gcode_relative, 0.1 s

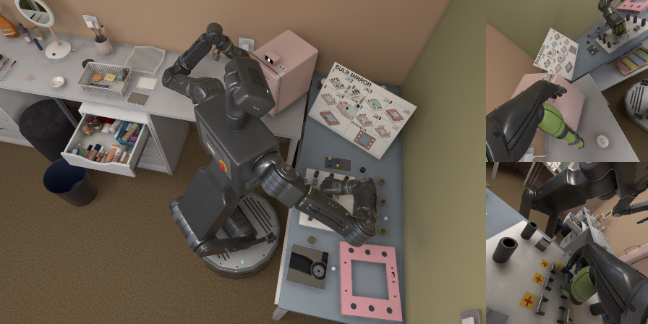R 306 -242 26, -13 24 -96, -66 70 26, 2, tips 18 35 106, 18 58 108, 7 44 66, -10 42 58, -21 41 53. L 260 342 309, -1 0 -100, -78 63 0, 96, tips 15 12 123, 21 -106 124, 4 -106 125, -13 -107 122, -28 -104 102. Base. Camera -333 -567 1441, 27 41 -87, 83 -56 0

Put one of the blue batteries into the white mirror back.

T1 G91 G1 X1.1 Y1.2 Z-0.8 A0.9 B-1.2 C0.0 S0.0
